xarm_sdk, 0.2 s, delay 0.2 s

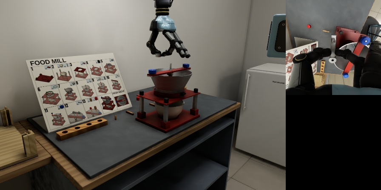R 597 -198 278, -2 0 -100, -99 15 1, 8, tips 0 -18 157, 30 116 164, 0 14 159, -30 125 156. Base. Camera 175 722 393, 47 -83 -29, -87 -50 0
arm.set_servo_cartesian([597.0, -197.6, 277.6, 179.2, -0.3, -98.5])
arm.set_gripper_position(46)
arm.move_thumb(0.0, -18.0, 157.2)
arm.move_index(30.3, 116.1, 164.4)
arm.move_middle(0.0, 13.6, 159.2)
arm.move_ring(-30.3, 125.0, 156.1)
base.move(0.0, 0.0, 0.0)

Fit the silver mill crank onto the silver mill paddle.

arm.set_servo_cartesian([507.6, -175.8, 293.9, 178.1, -0.5, -106.0])
arm.set_gripper_position(0)
arm.move_thumb(0.0, -11.1, 153.6)
arm.move_index(30.3, 118.1, 163.4)
arm.move_middle(0.0, 2.5, 153.2)
arm.move_ring(-30.3, 125.1, 156.0)
